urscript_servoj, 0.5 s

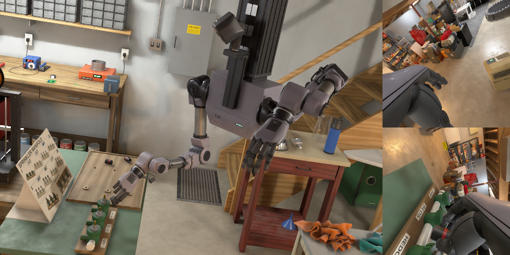R joints -8 -10 106 -8 -44 -49, 489 -253 120, 40 -44 -80, 82 56 9, 20, tips 15 29 124, 22 63 125, 5 65 125, -12 42 56, -28 39 51. L joints -23 143 74 -26 44 166, 592 425 634, 0 0 -100, -100 0 0, 96, tips 15 12 123, 26 -105 124, 5 -106 125, -16 -106 122, -40 -102 103. Torso joints 792. Base. Camera 1662 929 1148, -76 -54 -36, -62 77 16
servoj([-0.1312, -0.1723, 1.8488, -0.1379, -0.7687, -0.8507]) # right
rq_move(202) # right
set_thumb([0.015, 0.029, 0.124]) # right
set_index([0.022, 0.063, 0.125]) # right
set_middle([0.005, 0.065, 0.125]) # right
set_ring([-0.012, 0.042, 0.056]) # right
set_little([-0.028, 0.039, 0.051]) # right
servoj([-0.3976, 2.4952, 1.2842, -0.4490, 0.7720, 2.8956]) # left
rq_move(0) # left
set_thumb([0.015, 0.012, 0.123]) # left
set_index([0.026, -0.105, 0.124]) # left
set_middle([0.005, -0.106, 0.125]) # left
set_ring([-0.016, -0.106, 0.122]) # left
set_little([-0.040, -0.102, 0.103]) # left
set_torso([0.792])
set_base([0.000, 0.000, 0.0000])

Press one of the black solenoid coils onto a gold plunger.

servoj([0.0908, -0.0807, 1.6473, 0.5183, -0.6408, -1.8195]) # right
rq_move(241) # right
set_thumb([0.017, 0.042, 0.121]) # right
set_index([0.021, 0.056, 0.123]) # right
set_middle([0.005, 0.057, 0.122]) # right
set_ring([-0.011, 0.041, 0.057]) # right
set_little([-0.027, 0.039, 0.051]) # right
servoj([-0.3978, 2.4948, 1.2840, -0.4474, 0.7719, 2.8948]) # left
